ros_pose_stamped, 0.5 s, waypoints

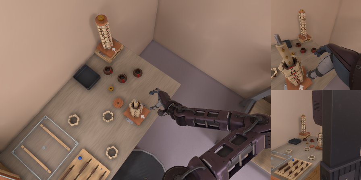R 396 -253 181, 24 53 -81, 91 -42 0, 60, tips 13 2 105, 20 75 105, 6 75 105, -8 34 55, -18 32 50. Base. Camera 197 -87 1083, 29 -12 -95, -38 -93 0
pose: {position: {x: 0.3963, y: -0.2530, z: 0.1807}, orientation: {x: -0.802, y: -0.513, z: -0.258, w: 0.165}}
gripper: {position: 0.0605}
thumb: {thumb_x: 0.0128, thumb_y: 0.0020, thumb_z: 0.1048}
index: {index_x: 0.0201, index_y: 0.0749, index_z: 0.1053}
middle: {middle_x: 0.0056, middle_y: 0.0753, middle_z: 0.1052}
ring: {ring_x: -0.0082, ring_y: 0.0341, ring_z: 0.0551}
little: {little_x: -0.0183, little_y: 0.0324, little_z: 0.0498}
base: {forward: 0.0000, left: 0.0000, turn_left: 0.000}

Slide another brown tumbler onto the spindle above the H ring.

pose: {position: {x: 0.4083, y: -0.2915, z: 0.1666}, orientation: {x: -0.782, y: -0.543, z: -0.251, w: 0.175}}
gripper: {position: 0.0487}
thumb: {thumb_x: 0.0128, thumb_y: 0.0071, thumb_z: 0.1048}
index: {index_x: 0.0201, index_y: 0.0706, index_z: 0.1054}
middle: {middle_x: 0.0055, middle_y: 0.0700, middle_z: 0.1052}
ring: {ring_x: -0.0083, ring_y: 0.0341, ring_z: 0.0554}
little: {little_x: -0.0181, little_y: 0.0323, little_z: 0.0498}
base: {forward: -0.0001, left: -0.0001, turn_left: 0.000}
